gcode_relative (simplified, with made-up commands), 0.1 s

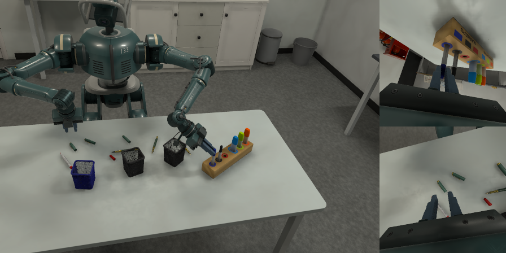R 403 -192 133, -32 -2 -95, -4 100 -1, 25. L 609 383 125, 37 71 -60, -88 47 0, 11. Base. Camera 1542 -18 1045, -75 23 -62, 23 97 9

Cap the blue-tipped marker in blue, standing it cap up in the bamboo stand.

T2 G91 G1 X0.0 Y0.0 Z0.0 A0.0 B0.0 C0.0 S24.7
